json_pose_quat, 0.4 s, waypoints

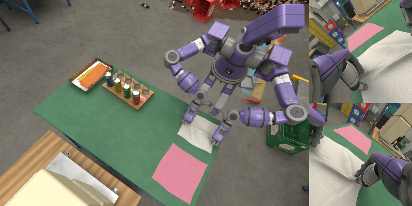R 508 -72 32, 0 0 -100, 100 -1 0, 0, tips 13 34 124, 25 45 124, 3 49 126, -12 47 121. L 519 118 15, 2 0 -100, -100 1 -2, 32, tips 12 -9 124, 21 -56 125, 4 -56 125, -13 -57 122. Base. Camera 1068 -64 1035, -48 -24 -85, -53 84 6
{"right": {"position": [0.508, -0.072, 0.032], "rotation": [0.002, 0.711, 0.703, -0.001], "gripper": 0.000, "thumb": [0.013, 0.034, 0.124], "index": [0.025, 0.045, 0.124], "middle": [0.003, 0.049, 0.126], "ring": [-0.012, 0.047, 0.121]}, "left": {"position": [0.519, 0.118, 0.015], "rotation": [0.008, -0.702, 0.712, -0.005], "gripper": 0.032, "thumb": [0.012, -0.009, 0.124], "index": [0.021, -0.056, 0.125], "middle": [0.004, -0.056, 0.125], "ring": [-0.013, -0.057, 0.122]}, "base": [0.000, 0.000, 0.000]}

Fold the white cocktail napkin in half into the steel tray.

{"right": {"position": [0.509, -0.071, 0.031], "rotation": [0.001, 0.712, 0.702, 0.002], "thumb": [0.018, 0.058, 0.115], "index": [0.020, 0.036, 0.119], "middle": [0.004, 0.041, 0.122]}, "left": {"position": [0.519, 0.118, 0.012], "rotation": [0.006, -0.702, 0.712, -0.004], "gripper": 0.015, "thumb": [0.013, -0.021, 0.125], "index": [0.021, -0.058, 0.126], "middle": [0.004, -0.057, 0.126]}}
